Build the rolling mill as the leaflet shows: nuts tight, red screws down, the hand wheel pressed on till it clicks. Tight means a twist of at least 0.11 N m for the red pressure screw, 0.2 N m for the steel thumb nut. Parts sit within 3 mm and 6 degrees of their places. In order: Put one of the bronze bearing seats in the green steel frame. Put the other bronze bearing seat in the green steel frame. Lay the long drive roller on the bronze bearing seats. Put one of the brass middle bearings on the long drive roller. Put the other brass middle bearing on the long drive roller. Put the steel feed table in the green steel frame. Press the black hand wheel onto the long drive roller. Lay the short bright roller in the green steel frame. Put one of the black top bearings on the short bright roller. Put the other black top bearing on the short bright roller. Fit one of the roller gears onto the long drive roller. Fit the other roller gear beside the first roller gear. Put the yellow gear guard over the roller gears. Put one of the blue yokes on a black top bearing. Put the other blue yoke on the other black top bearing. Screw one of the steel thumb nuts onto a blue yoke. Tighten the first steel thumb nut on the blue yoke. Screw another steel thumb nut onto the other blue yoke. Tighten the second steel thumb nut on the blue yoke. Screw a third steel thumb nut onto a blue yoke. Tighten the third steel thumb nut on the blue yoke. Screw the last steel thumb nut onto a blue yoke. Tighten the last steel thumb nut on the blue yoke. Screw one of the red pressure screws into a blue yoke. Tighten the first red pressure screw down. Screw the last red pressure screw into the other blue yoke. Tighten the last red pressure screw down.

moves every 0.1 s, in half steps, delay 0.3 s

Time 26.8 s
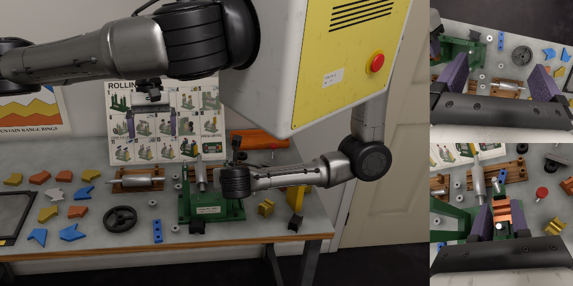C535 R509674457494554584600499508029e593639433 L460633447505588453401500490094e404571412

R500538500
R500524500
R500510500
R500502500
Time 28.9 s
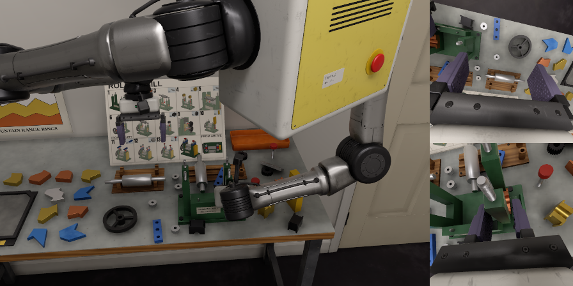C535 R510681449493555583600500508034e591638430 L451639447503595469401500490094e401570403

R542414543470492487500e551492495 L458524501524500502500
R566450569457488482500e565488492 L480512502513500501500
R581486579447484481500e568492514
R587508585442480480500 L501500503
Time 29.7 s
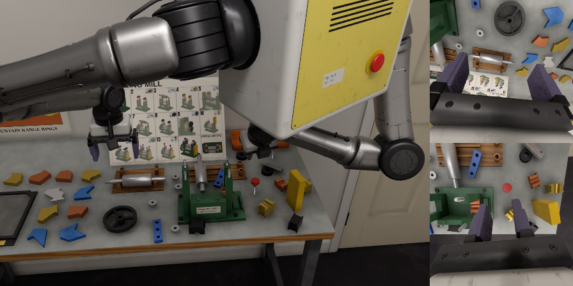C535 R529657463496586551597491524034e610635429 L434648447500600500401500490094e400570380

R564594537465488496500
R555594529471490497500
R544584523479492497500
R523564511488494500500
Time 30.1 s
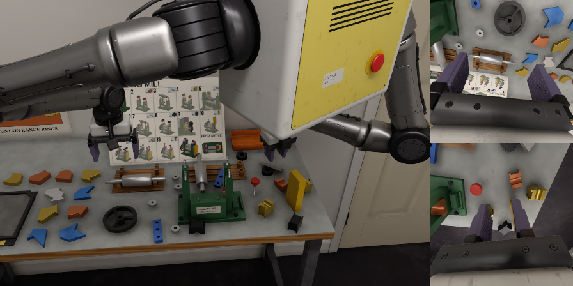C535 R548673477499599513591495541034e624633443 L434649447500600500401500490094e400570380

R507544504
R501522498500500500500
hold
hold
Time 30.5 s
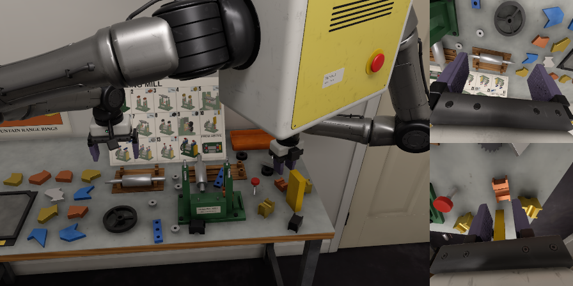C535 R555689482500600500589500546034e630630451 L435649447500600500401500490094e400570380

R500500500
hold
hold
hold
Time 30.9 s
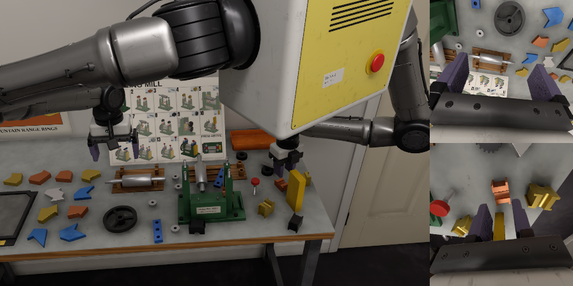C535 R555691481500600500589500546034e630630451 L434649447500600500401500490094e400570380

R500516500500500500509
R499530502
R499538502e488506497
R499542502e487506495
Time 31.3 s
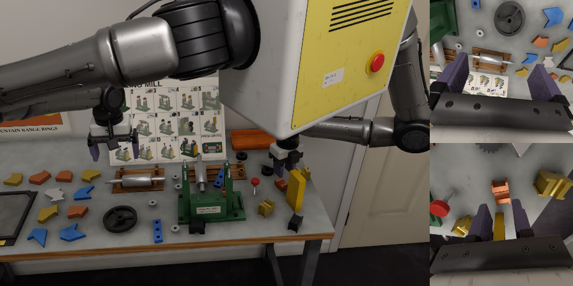C535 R555692481500600500589500546034e630630451 L434649447500600500401500490094e400570380

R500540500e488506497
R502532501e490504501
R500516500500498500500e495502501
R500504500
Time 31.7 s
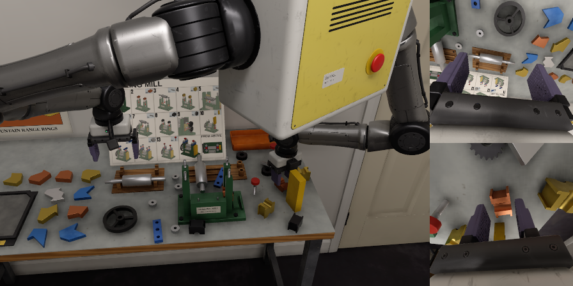C535 R555701482500600500589500546043e628632451 L434649447500600500401500490094e400570380

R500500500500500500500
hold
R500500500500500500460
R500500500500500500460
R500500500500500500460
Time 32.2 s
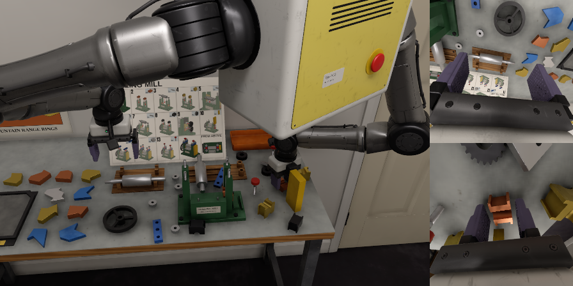C535 R555704482500600500589500547043e627632451 L434649447500600500401500490094e400570380

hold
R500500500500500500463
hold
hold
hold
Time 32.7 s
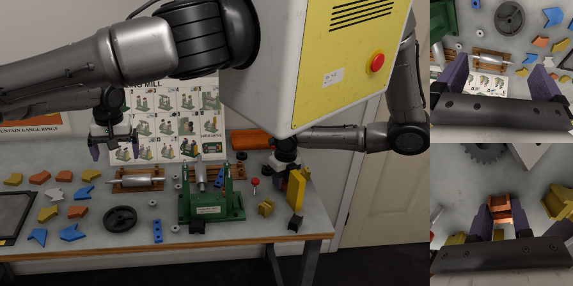C535 R555704482500600500589500547029e627632451 L434649447500600500401500490094e400570380

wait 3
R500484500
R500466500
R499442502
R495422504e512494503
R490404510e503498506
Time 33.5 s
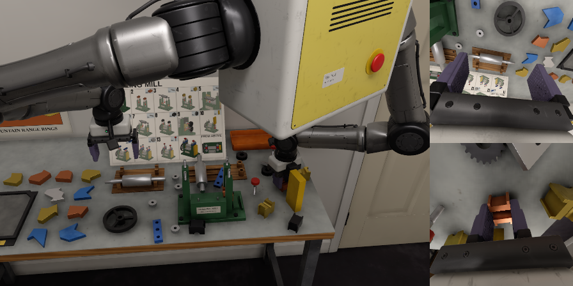C535 R555704482500600500589500547029e627632451 L434649447500600500401500490094e400570380

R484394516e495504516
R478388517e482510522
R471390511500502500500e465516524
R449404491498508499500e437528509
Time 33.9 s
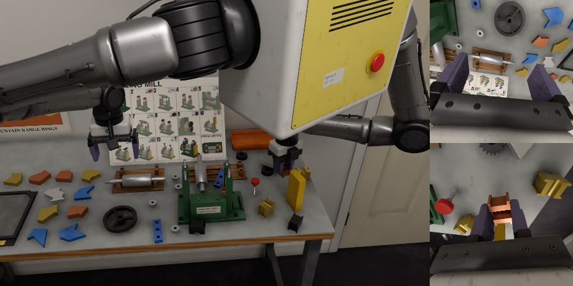C535 R554686483500600500589500546029e630631452 L435649447500600500401500490094e400570380

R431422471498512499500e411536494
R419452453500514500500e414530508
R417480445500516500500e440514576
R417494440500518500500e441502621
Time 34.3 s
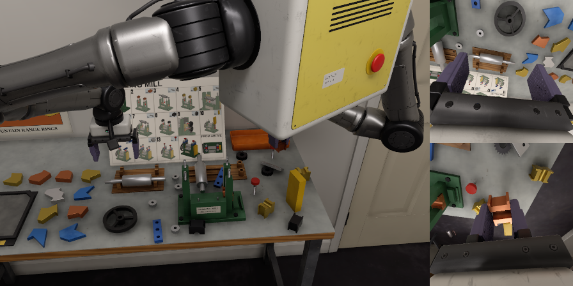C535 R549665485500600500589500545029e622634456 L435649447500600500401500490094e400570380

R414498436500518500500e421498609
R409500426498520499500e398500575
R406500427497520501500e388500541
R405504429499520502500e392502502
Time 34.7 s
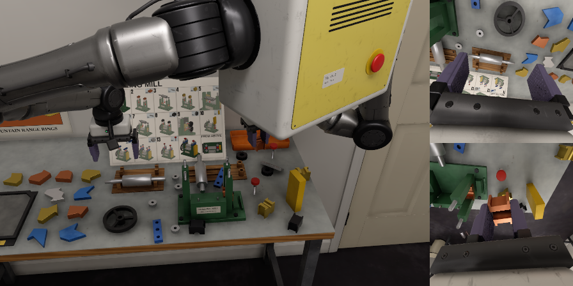C535 R530656473500600501594500533029e606638469 L435649447500600500401500490094e400570380

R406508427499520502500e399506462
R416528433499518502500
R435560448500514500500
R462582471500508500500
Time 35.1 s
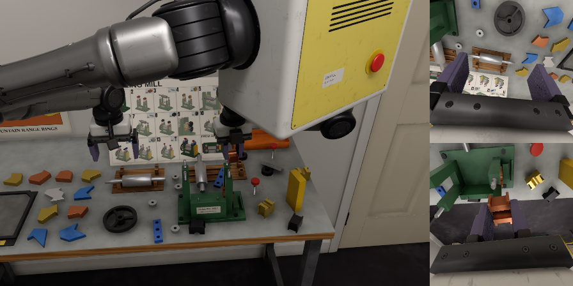C535 R509657457500600501598500519029e583638478 L434649447500600500401500490094e400570380

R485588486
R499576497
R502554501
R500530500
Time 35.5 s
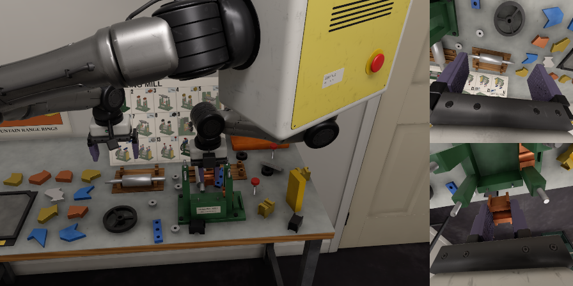C535 R496666446501600501600499509029e571639469 L434649447500600500401500490094e400570380

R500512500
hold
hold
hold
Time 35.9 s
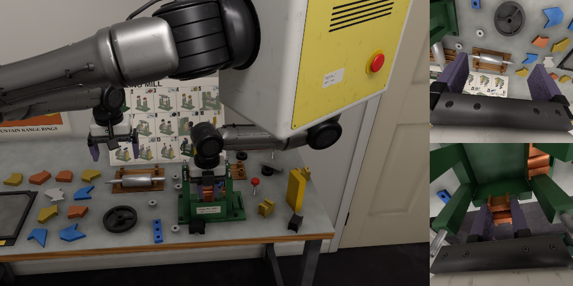C535 R495681445500600500600500508029e573640468 L434649447500600500401500490094e400570380

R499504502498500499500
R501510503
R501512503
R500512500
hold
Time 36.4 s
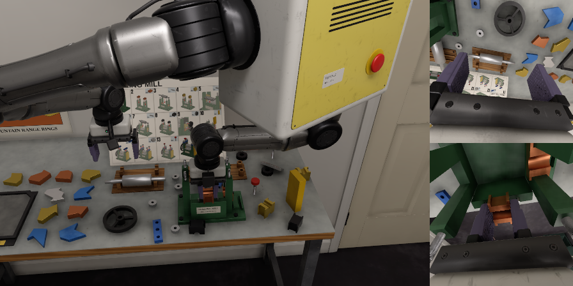C535 R495681445500600500600500508029e573640468 L434649447500600500401500490094e400570380

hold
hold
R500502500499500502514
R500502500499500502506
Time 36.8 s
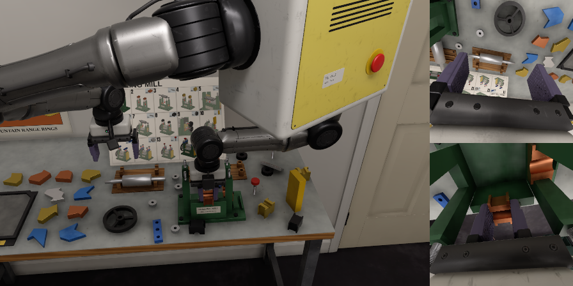C535 R495684445500600500600500508029e573640468 L435649447500600500401500490094e400570380

hold
hold
hold
hold
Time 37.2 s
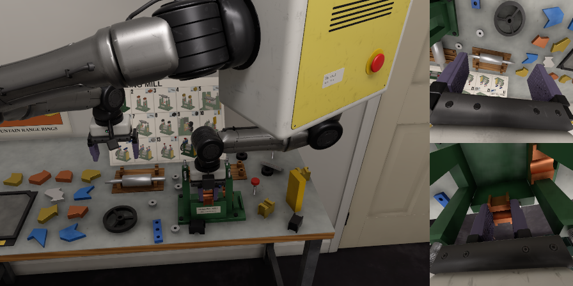C535 R495684445500600499600501508032e574640468 L434649447500600500401500490094e400570380

hold
hold
R500484500 L500500500500500500460
R500464500 L500500500500500500460
R499438502e494498499 L500500500500500500460
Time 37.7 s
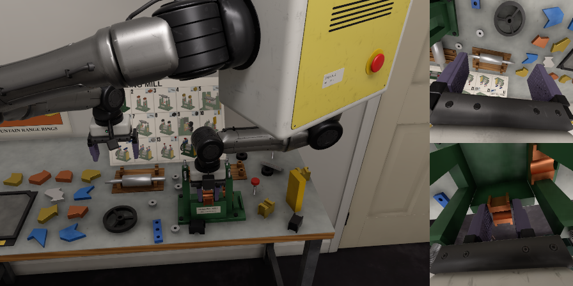C535 R495684445500600499600501508035e574640468 L434649447500600500401500490094e400570380

R501418505e490498501
R514412524500492500500e497496521 L500500500500500500460
R531422550501482498500 L503500499499500502463
R551452576501474498500 L518500501493500500500
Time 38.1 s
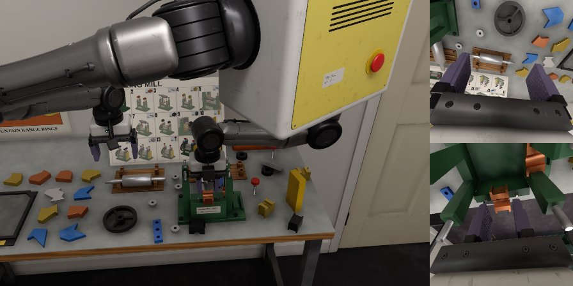C535 R495674446499600499600501508035e573640469 L434649447500600500401500490085e400570380

R561482593500468500500 L535500500485500498500
R570496603500464500500 L560500500471500497500
R569500605500464500500e580466586 L584498498460502497500e512522602
R567500604501464498500e580460577 L607498500449502496500e524530625
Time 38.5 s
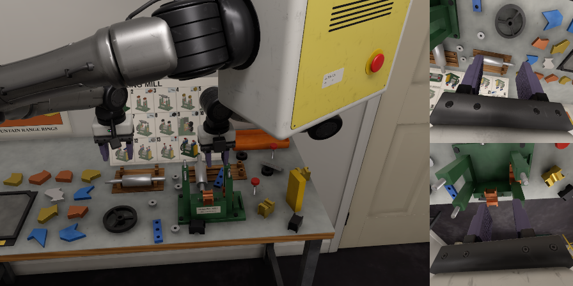C535 R501660455499600500598501520035e576638478 L436649446500600498401500490053e400570382

R566500601498464499500 L619498498443500495500e542542638
R568500602500466500500 L627504497441500494500
R568502602500466500500 L625512496441502494500
R566504601500464500500 L618534497443502495500
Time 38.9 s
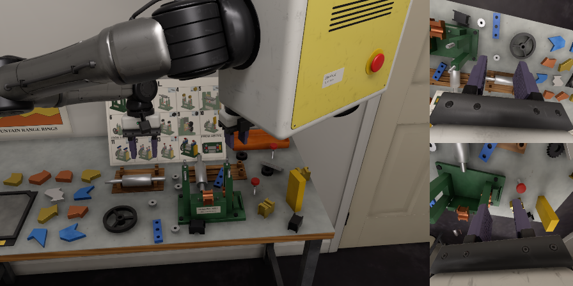C535 R516660478500600500589500546035e594631497 L453648446502595470400499491043e403576402

R566506601500464500500 L605554499449500496500
R567508599500464500500 L588564500459500495500
R564510597500466500500e564438526 L564564500470500496500
R557510589502468501500e553448517 L535556500483500497500
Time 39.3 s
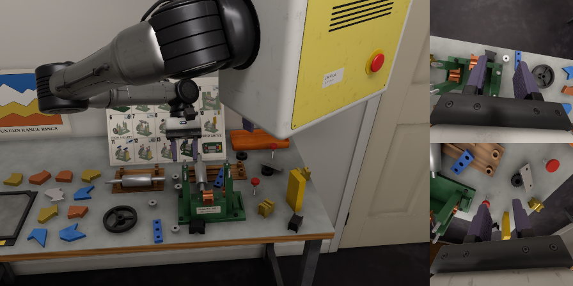C535 R532660503500600500570500571035e612617512 L483654446505570428400499492043e419590428

R551512576500472500500 L513542498
R537510556500480500500 L498522499
R523504536502488501500 L497506501502500501500
R511502518
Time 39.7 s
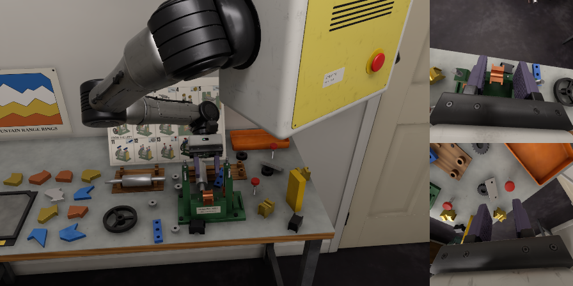C535 R545662522500600500553500585035e625603519 L495665446507554416400500492043e436603437

R504500505500498500500 L500500500
R500500500
hold
L500502500
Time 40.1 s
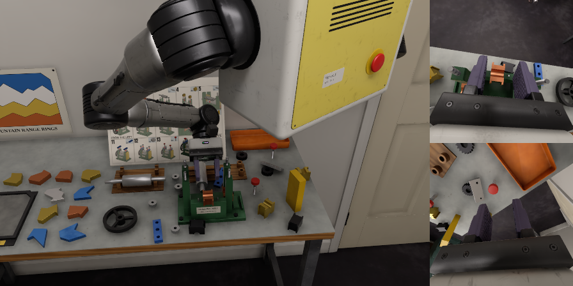C535 R551663531500600500543500590035e630598520 L495668446507555416400500492043e437605437

L500514500493500500500
L500528500486500501500
L503540499486500501500
L501544498490502501500
L500542500
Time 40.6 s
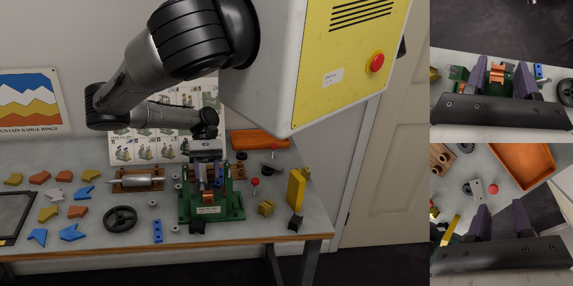C535 R551663530500600500543500590035e630598520 L495670446507551415400499492043e438606437

L500534500
L500520500
hold
hold
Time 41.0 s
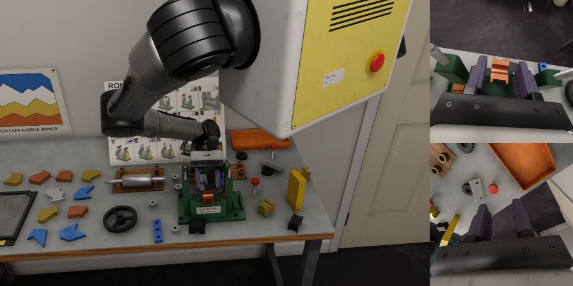C535 R551663530500600500543500590035e630598520 L495678446506546411400498493043e446611438

hold
L500500500500500500460
L500500500500500500460
L500500500500500500460
hold
L500500500500500500460
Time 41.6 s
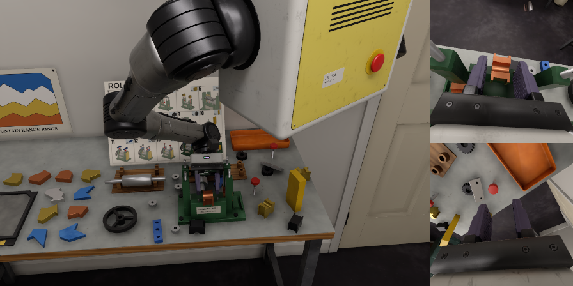C535 R551663530500600500543500590035e630598520 L495681446506546412400498493043e447612438

L500500500500500500468
hold
hold
hold
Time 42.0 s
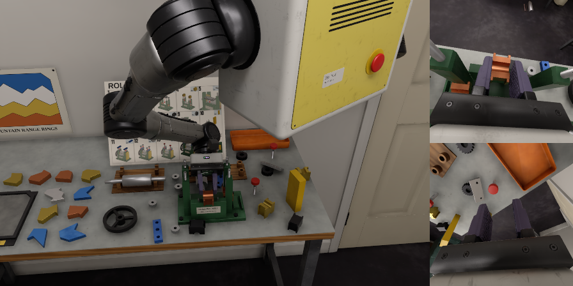C535 R551663530500600500543500590035e630598520 L495681446506546412400498493029e447612438

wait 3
L500482500e488488505
L500462500e476480505
L499442502e467468509
L497426501e462450517
L493414505e458444517
L484414512e458446513
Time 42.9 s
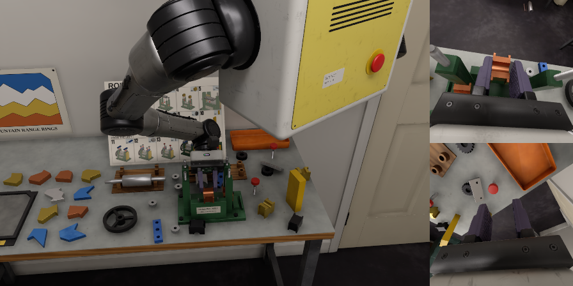C535 R551663530500600500543500590035e630598520 L495677446506547412400498493029e445610439

L459426527498498499500e461434519
L436446542e465436517
L434474542498500499500e477460508
L448500530499500497500e493474512
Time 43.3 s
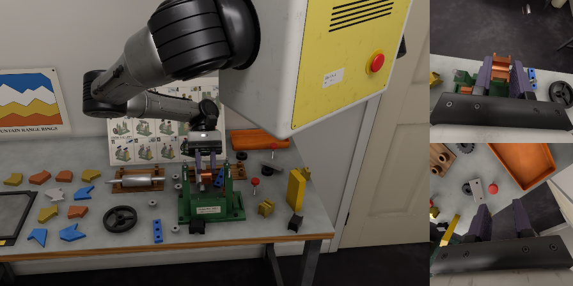C535 R551664530500600500543500590035e630598520 L493660447506547412400498493029e436598442

L470522520e507484516
L483536513e517504515
L495542504
L498538499
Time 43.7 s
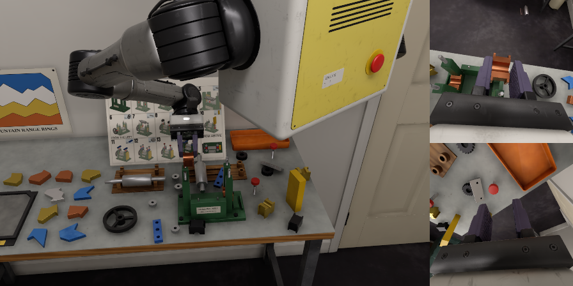C535 R551663530500600500543500590035e630598520 L480653455507546412400500492029e430588445

L500522500
hold
hold
hold
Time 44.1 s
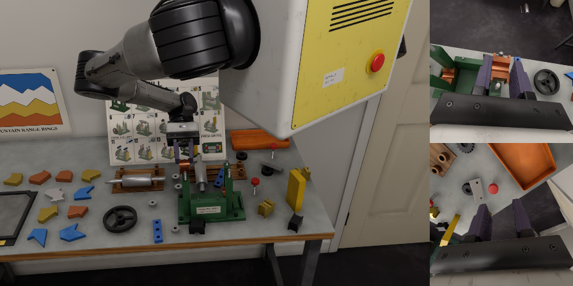C535 R551664530500600500543500590035e630598520 L478661456507546412400500492029e434591446

L500506500498500499500
L501514498
L501522498
L500530500
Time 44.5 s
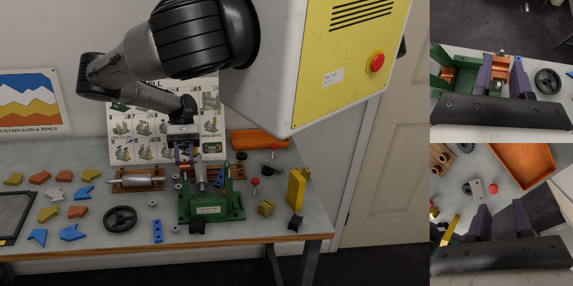C535 R551663530500600500543500590035e630598520 L478662456507547412400500492029e434591446

L500544500
L502554501
L500558500
L500558500
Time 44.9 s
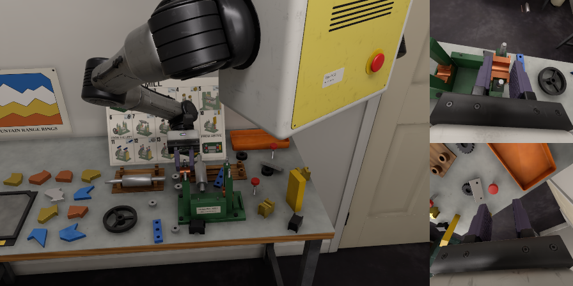C535 R551663530500600500543500590035e630598520 L478668456507546411400500492029e437595446

L500556500e541530505
L500550500
L500538500
L500524500
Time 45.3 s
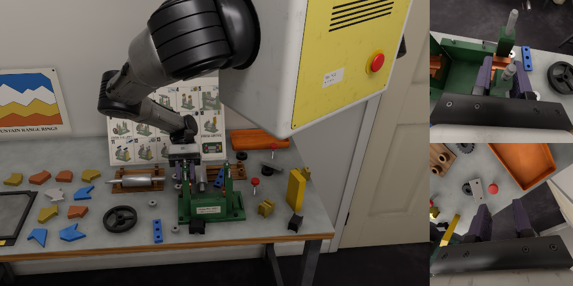C535 R551663530500600500543500590035e630598520 L478681456508545411400500492029e445602446

L500512500
hold
hold
L500502500500500500514
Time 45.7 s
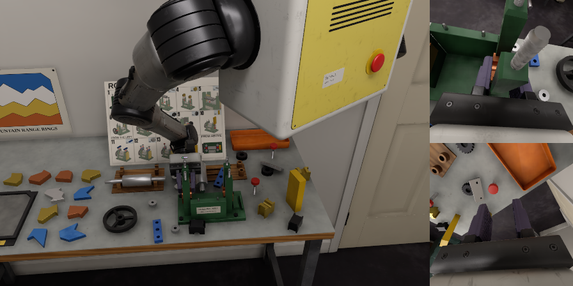C535 R551663530500600500543500590035e630598520 L478688456507546411400500492029e452607446

L500502500500500500504
hold
hold
hold
hold
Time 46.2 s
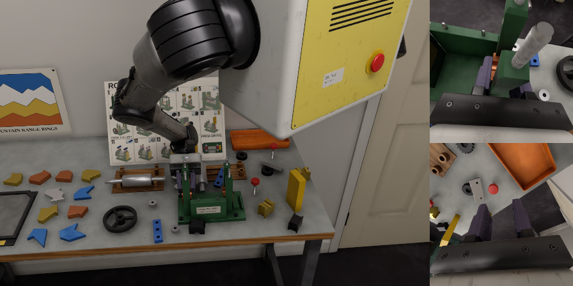C535 R551664530500600500543500590035e630598520 L478689456507545411400500492029e453608447

hold
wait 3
L499492513500500500517
L497484529
L496474551
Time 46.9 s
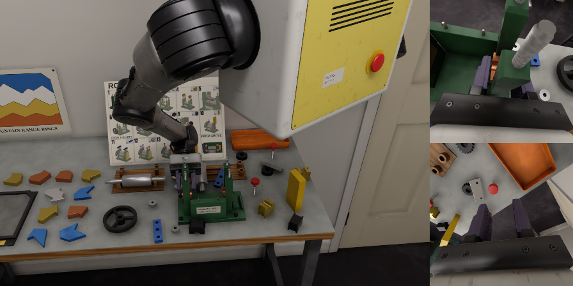C535 R551663530500600500543500590035e630598520 L478689456507546411400500492033e453608447

L495460560
L492436549505504496500
L485422530511508488500e436438514
L464440518524518475500
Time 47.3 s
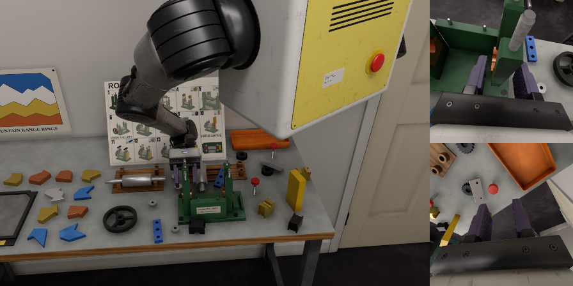C535 R551663530500600500543500590035e630598520 L478687460507546411400500492043e455606449

L452468516537528461500
L445490514543534458500
L444500516544538461500
L444502516543542462500
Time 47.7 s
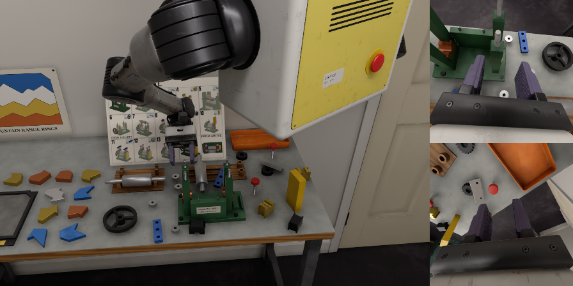C535 R551663531500600500543500590035e630598520 L474672470506554416401511500050e445595452

L444506516542546467500e445468463
L443510518543548470500
L445512519543550474500
L444516516543552478500
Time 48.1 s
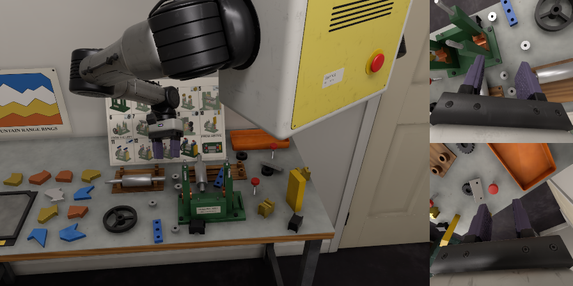C535 R551663531500600500543500590035e630598520 L462671474505577436413535536050e429588444

L444522516542554483500
L446532517542556487500
L448542518540556491500e480504463
L452552516535550495500e491514472
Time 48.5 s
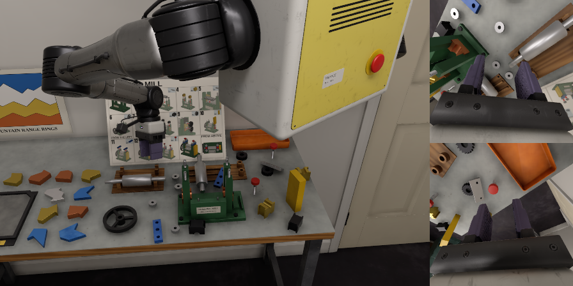C535 R551663530500600500543500590035e630598520 L451673477503592460438533571050e419583435

L460556514531540499500e500522477
L478550506519524499500e506522490
L492538502e512522500
L499522502
